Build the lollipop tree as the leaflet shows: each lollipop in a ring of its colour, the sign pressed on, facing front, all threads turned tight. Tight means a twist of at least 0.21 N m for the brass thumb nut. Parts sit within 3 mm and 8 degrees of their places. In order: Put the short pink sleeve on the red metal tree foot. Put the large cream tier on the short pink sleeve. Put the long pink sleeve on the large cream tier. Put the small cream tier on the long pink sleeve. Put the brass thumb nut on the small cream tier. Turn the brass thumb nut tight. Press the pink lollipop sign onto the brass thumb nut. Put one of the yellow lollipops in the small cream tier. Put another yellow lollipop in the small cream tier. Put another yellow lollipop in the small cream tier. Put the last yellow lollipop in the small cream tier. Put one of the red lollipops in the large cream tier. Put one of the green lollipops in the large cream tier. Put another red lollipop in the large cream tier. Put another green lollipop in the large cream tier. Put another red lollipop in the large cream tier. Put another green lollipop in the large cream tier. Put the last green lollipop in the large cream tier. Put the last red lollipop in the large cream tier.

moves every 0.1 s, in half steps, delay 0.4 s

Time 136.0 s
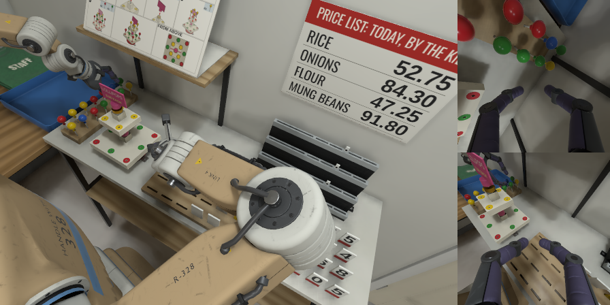C551 R478634369480564574597500526017t500483646i500517646e527561283 L418654451532577555482448583034t500526646i500475646e344581406

L503522537511478496500
L498516528508484497500
L496508518505490498500
L496504509
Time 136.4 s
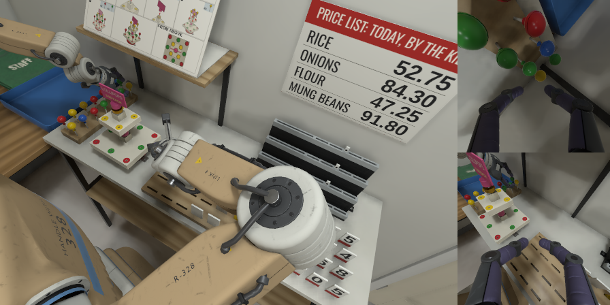C551 R478634369480564574597500526017t500483646i500517646e527561283 L420662463521570568462442572034t500526646i500475647e356586409

L498500504
L498500499
hold
hold
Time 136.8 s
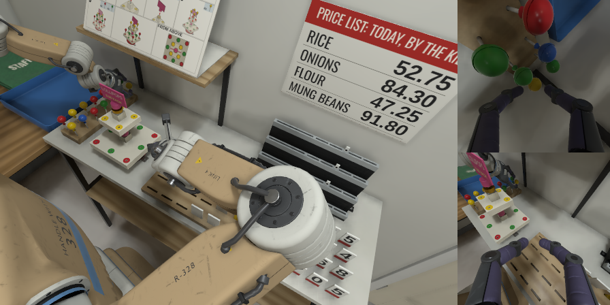C551 R478634369480564574597500526017t500483646i500517646e527561283 L420666470514566574452439564034t500526646i500475647e362590410

hold
L500504504t500495500i500505500
L501510512500498500500
L500508509t500495500i500505500
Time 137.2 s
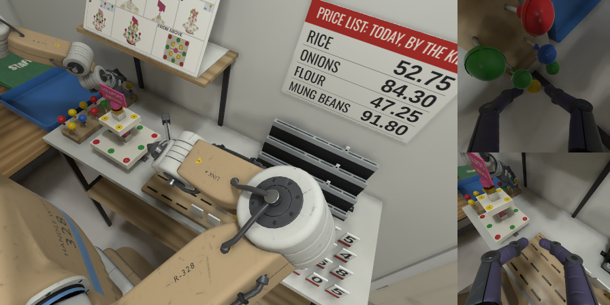C551 R478634369480564574597500526017t500483646i500517646e527561283 L419667471514566574452439563034t500526646i500475647e362590410

L501500503t500495500i500505500
Lt500495500i500505500
R500498496 Lt500499500i500502500
Lt500497498i500506497
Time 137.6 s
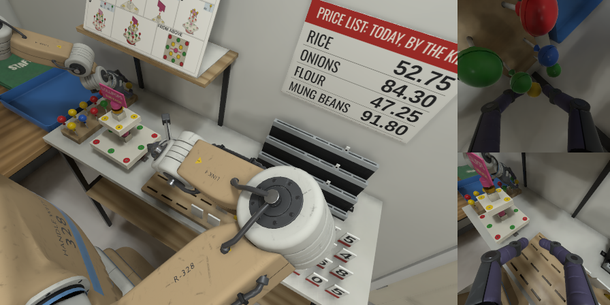C551 R478634369480564574597500526017t500483646i500517646e527561283 L419669472513566574452439563026t500522646i500479647e363591410

Lt500493497i500511496
L500494496t500491497i500513495
L500484496
L500470496
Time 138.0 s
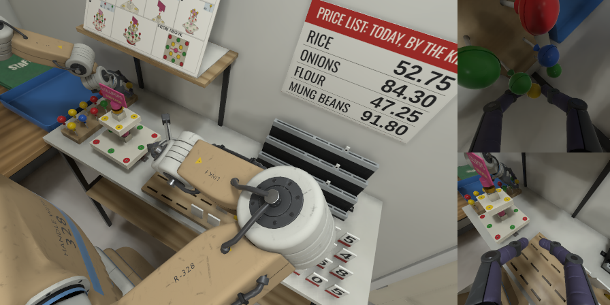C551 R478634369480564574597500526017t500483646i500517646e527561283 L419669473513566574452439563023t500520646i500480647e364591410

L501464498502502501500
L502464496502504501500
L502466486500514500500
L505464476501526498500
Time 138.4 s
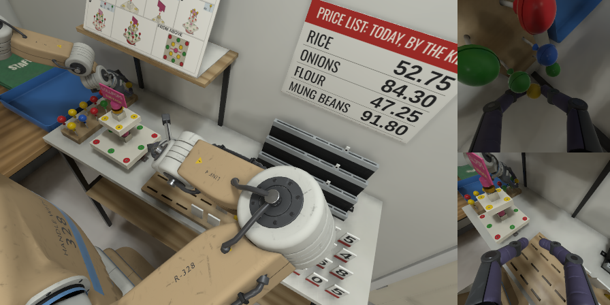C551 R478634369480564574597500526017t500483646i500517646e527561283 L419667473513566574452439563021t500519646i500481646e363591410

L507466466503534499500
L510464460503538499500
L511464457503540499500
L511466457503540499500
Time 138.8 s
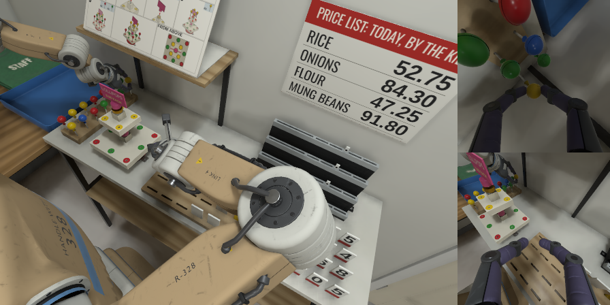C551 R478634369480564574597500526017t500483646i500517646e527561283 L420661471518566573456439566021t500519646i500481646e360588410

L509468456501540498500
L508468455501540498500
L507466457504540497500
L507468457503540499500
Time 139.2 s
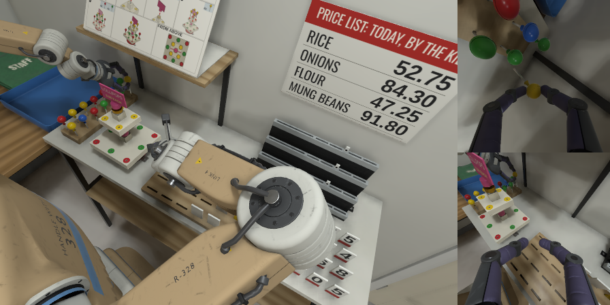C551 R478634369480564574597500526017t500483646i500517646e527561283 L422654463537564567474438574020t500519646i500481646e346586407

L508466455501540498500
L508468455501540498500
L509468456503540499500
L509468458503538499500
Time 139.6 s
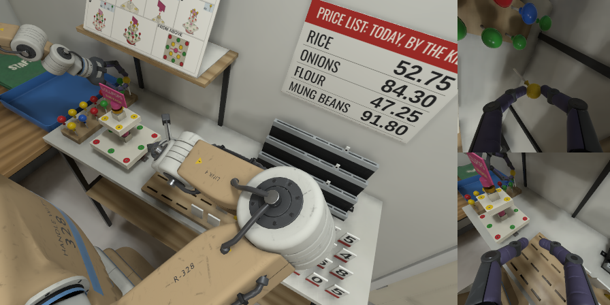C551 R478634369480564574597500526017t500483646i500517646e527561283 L424648455555563555495437577020t500519646i500481646e335586404

L507468457501538498500
L508468455500540500500
L509468458502540501500
L509468458503540499500
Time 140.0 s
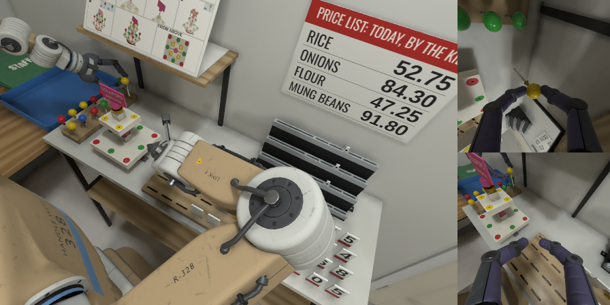C551 R478634369480564574597500526017t500483646i500517646e527561282 L426642446569562538516435575020t500519646i500481646e327588400

L510466459501540498500
L510464459501540498500
L511466457502540501500
L508470455502538501500
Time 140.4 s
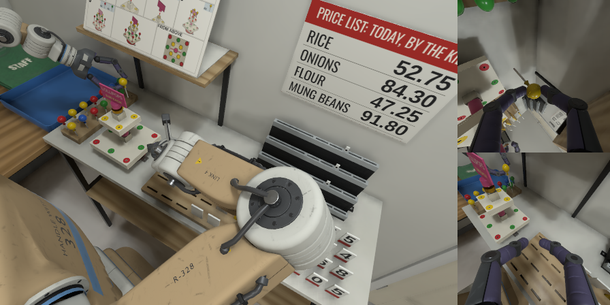C551 R478634369480564574597500526017t500483646i500517646e527561282 L428636437577561518536435566020t500519646i500481646e324587398

L507470457499538502500
L505474456498538504500
L505480460500534504500
L503486464500532504500
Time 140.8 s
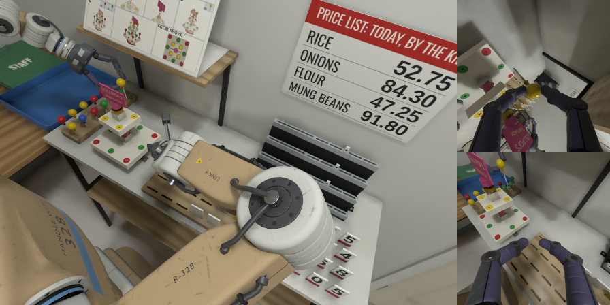C551 R478634369480564574597500526017t500483646i500517646e527561282 L430630428579561497553434553020t500519646i500481646e326585399

L501490470499528506500e535472510
L502494472499524506500
L501498478499518506500
L500500485498514504500
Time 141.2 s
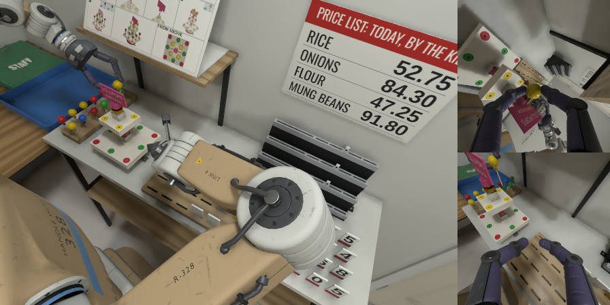C551 R478634369480564574597500526017t500483646i500517646e527561283 L431626419575562477566435538020t500519646i500481646e330582401

L500500491498510504500
L501502494501508503500
hold
L500498496
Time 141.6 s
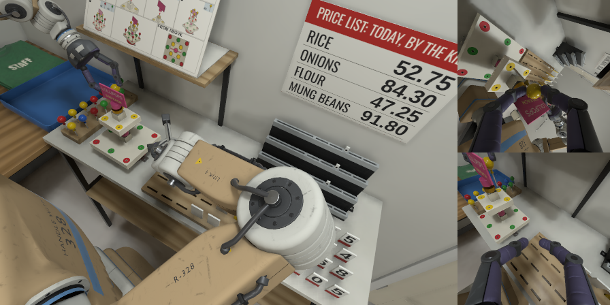C551 R478634369480564574597500526017t500483646i500517646e527561283 L431625415568565466574438528020t500519646i500481646e335577402

hold
hold
hold
hold
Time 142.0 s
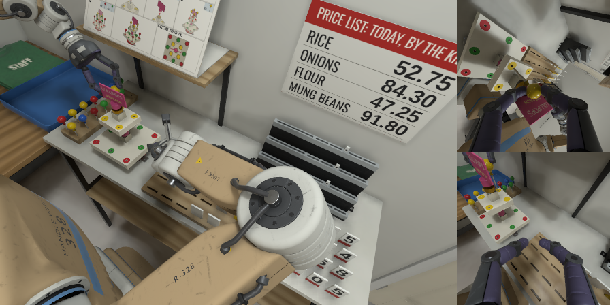C551 R478634369480564574597500526017t500483646i500517646e527561283 L431626414565566462576439524020t500519646i500481646e338576403

hold
L501498498
L501500498501500503500
L501502498
L501504498
L501504498
L499502497
L499500497
L499500497
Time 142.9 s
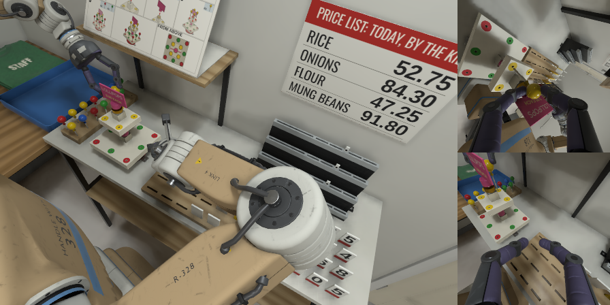C551 R478634369480564574597500526017t500483646i500517646e527561283 L431627414564567463576440524020t500519646i500481646e339576403

L502502496
L502506496
L500508496
L500508496
